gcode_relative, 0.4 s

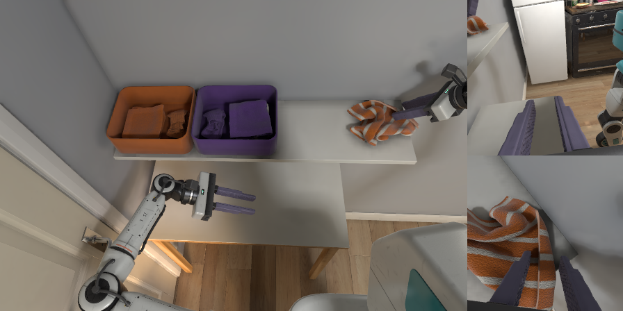R 702 -208 1123, 39 44 -81, 75 -66 0, 45. L 411 249 1048, 0 -91 -41, -100 0 0, 31. Base. Camera 61 202 1923, 51 11 -86, 6 -99 -8

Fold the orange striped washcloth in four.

T1 G91 G1 X0.7 Y-0.2 Z-1.0 A0.0 B0.0 C0.0 S38.2
